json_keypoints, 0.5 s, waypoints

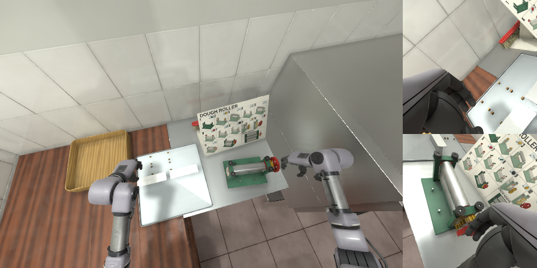R 412 -442 175, -26 -16 -95, 67 69 -30, 54, tips 15 12 124, 24 81 126, 5 81 125, -11 40 66, -27 38 59. L 390 291 218, 0 0 -100, -100 0 0, 33, tips 15 -23 124, 23 -71 126, 5 -71 126, -11 -40 66, -27 -37 59. Base. Head 0 63. Camera 223 0 939, 45 0 -89, 0 -100 0
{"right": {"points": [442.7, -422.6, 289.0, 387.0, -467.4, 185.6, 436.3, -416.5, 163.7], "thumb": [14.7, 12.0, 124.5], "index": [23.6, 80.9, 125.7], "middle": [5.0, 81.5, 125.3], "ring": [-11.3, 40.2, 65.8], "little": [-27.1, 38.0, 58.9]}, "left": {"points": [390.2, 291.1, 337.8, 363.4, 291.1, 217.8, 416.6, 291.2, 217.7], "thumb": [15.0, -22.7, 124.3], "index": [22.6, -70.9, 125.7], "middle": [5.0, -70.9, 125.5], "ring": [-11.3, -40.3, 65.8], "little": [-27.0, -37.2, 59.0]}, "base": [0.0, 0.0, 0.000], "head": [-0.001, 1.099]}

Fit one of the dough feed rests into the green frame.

{"right": {"points": [420.0, -366.5, 280.3, 402.9, -450.7, 193.6, 408.5, -414.7, 168.8], "thumb": [14.7, 27.0, 124.5], "index": [22.1, 66.1, 125.7], "middle": [5.0, 66.4, 125.4], "ring": [-11.4, 40.2, 65.9], "little": [-27.2, 38.0, 58.4]}, "left": {"points": [390.1, 291.3, 337.7, 363.1, 291.1, 217.8, 416.4, 291.2, 217.6], "thumb": [15.0, -22.8, 124.3], "index": [23.1, -71.4, 125.7], "middle": [5.0, -71.2, 125.0], "ring": [-11.6, -40.9, 65.1], "little": [-27.4, -37.6, 58.6]}, "base": [0.0, 0.1, 0.000]}
